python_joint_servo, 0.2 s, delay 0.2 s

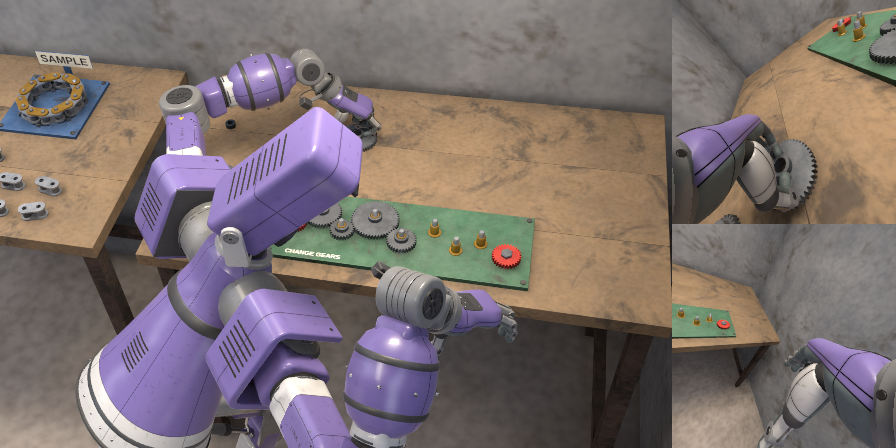R joints 83 103 9 118 111 -101 30, 320 -364 307, 0 0 -100, 100 0 0, 96, tips 15 -12 123, 21 106 124, 4 106 125, -13 107 122. L joints 95 77 -58 88 100 -59 -28, 545 408 8, 0 0 -100, -84 54 0, 14, tips 17 -26 106, 17 -67 107, 6 -44 71, -10 -40 63. Torso joints 296. Base. Camera -134 -956 1390, 27 61 -74, 88 -47 -6
right.servo_j([1.453, 1.798, 0.151, 2.062, 1.942, -1.769, 0.522])
right.gripper.move(0.096)
right.move_thumb(0.015, -0.012, 0.123)
right.move_index(0.021, 0.106, 0.124)
right.move_middle(0.004, 0.106, 0.125)
right.move_ring(-0.013, 0.107, 0.122)
left.servo_j([1.664, 1.351, -1.012, 1.535, 1.752, -1.036, -0.495])
left.gripper.move(0.014)
left.move_thumb(0.017, -0.026, 0.106)
left.move_index(0.017, -0.067, 0.107)
left.move_middle(0.006, -0.044, 0.071)
left.move_ring(-0.010, -0.040, 0.063)
torso.move(0.296)
base.move(0.000, 0.000, 0.000)

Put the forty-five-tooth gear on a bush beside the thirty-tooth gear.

right.servo_j([1.459, 1.795, 0.148, 2.062, 1.941, -1.773, 0.522])
left.servo_j([1.689, 1.353, -0.997, 1.539, 1.746, -1.075, -0.479])
left.gripper.move(0.000)
left.move_thumb(0.019, -0.042, 0.100)
left.move_index(0.020, -0.051, 0.100)
left.move_middle(0.006, -0.043, 0.067)
left.move_ring(-0.010, -0.040, 0.059)
